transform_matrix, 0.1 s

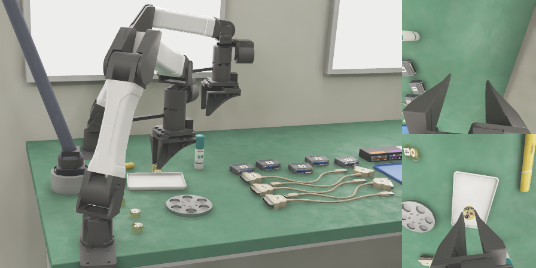R 217 3 59, -1 -2 -100, -30 95 -1, 24. L 398 295 126, 1 0 -100, 1 100 0, 75. Camera 44 -1419 583, 19 94 -29, 98 -18 5
right matrix: -0.954 -0.301 -0.011 0.217 -0.300 0.954 -0.017 0.003 0.016 -0.013 -1.000 0.059; gripper: 0.024
left matrix: -1.000 0.008 0.008 0.398 0.008 1.000 0.003 0.295 -0.008 0.003 -1.000 0.126; gripper: 0.075

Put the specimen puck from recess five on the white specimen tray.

right matrix: -0.954 -0.301 -0.007 0.218 -0.301 0.954 -0.012 0.005 0.011 -0.009 -1.000 0.055; gripper: 0.014
left matrix: -1.000 0.008 0.008 0.398 0.009 1.000 0.003 0.295 -0.008 0.003 -1.000 0.126
